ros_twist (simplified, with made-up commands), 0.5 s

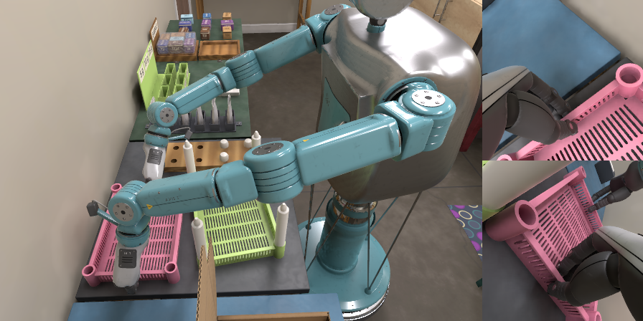R 665 38 33, 34 -4 -94, 9 100 -1, 0, tips 15 39 124, 21 54 125, 4 54 125. L 689 298 34, 11 -36 -92, -12 -93 35, 0, tips 16 -39 125, 21 -54 126, 4 -55 125. Base. Camera 476 715 742, -8 -73 -68, -99 12 -1

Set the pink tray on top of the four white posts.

right_twist: {linear: {x: 0.000, y: 0.000, z: 0.062}, angular: {x: 0.00, y: 0.00, z: 0.00}}
right_gripper: {position: 0.000}
right_thumb: {thumb_x: 0.001, thumb_y: 0.008, thumb_z: -0.004}
right_index: {index_x: 0.000, index_y: -0.006, index_z: -0.003}
right_middle: {middle_x: 0.000, middle_y: -0.003, middle_z: -0.001}
left_twist: {linear: {x: 0.000, y: 0.001, z: 0.063}, angular: {x: 0.00, y: 0.00, z: 0.00}}
left_gripper: {position: 0.000}
left_thumb: {thumb_x: 0.001, thumb_y: -0.011, thumb_z: -0.006}
left_index: {index_x: -0.001, index_y: 0.009, index_z: -0.004}
left_middle: {middle_x: 0.000, middle_y: 0.005, middle_z: -0.003}
cmd_vel: {linear: {x: 0.000, y: 0.000}, angular: {z: 0.000}}
